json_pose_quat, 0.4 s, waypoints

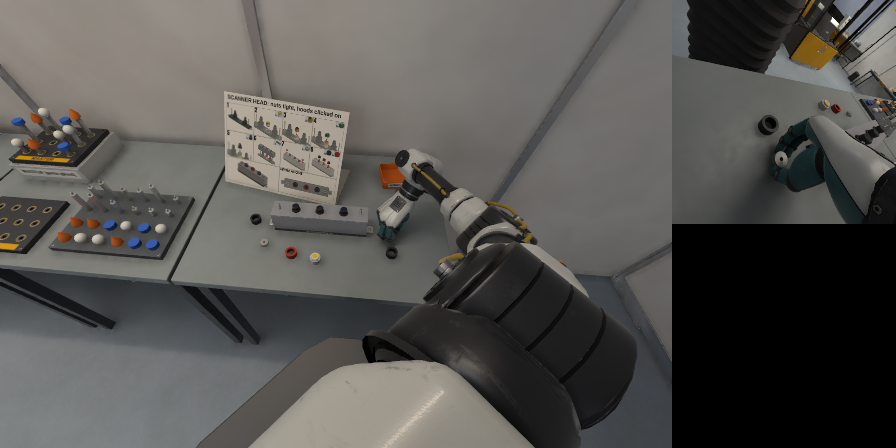R 303 -506 836, -1 0 -100, 3 100 0, 19, tips 15 29 125, 24 64 125, 6 63 126, -10 43 56, -22 42 51. Base. Head -41 53. Camera 46 -55 1539, 45 -40 -80, -66 -75 0
{"arm": {"position": [0.303, -0.506, 0.836], "rotation": [0.003, -0.017, -1.000, 0.002], "gripper": 0.019, "thumb": [0.015, 0.029, 0.125], "index": [0.024, 0.064, 0.125], "middle": [0.006, 0.063, 0.126], "ring": [-0.010, 0.043, 0.056], "little": [-0.022, 0.042, 0.051]}, "base": [0.000, 0.000, 0.000], "head": [-0.719, 0.921]}

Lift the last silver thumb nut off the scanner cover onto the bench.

{"arm": {"position": [0.303, -0.506, 0.835], "gripper": 0.060, "thumb": [0.015, 0.006, 0.124], "index": [0.024, 0.087, 0.125], "middle": [0.006, 0.087, 0.125], "ring": [-0.010, 0.040, 0.060], "little": [-0.022, 0.041, 0.055]}}
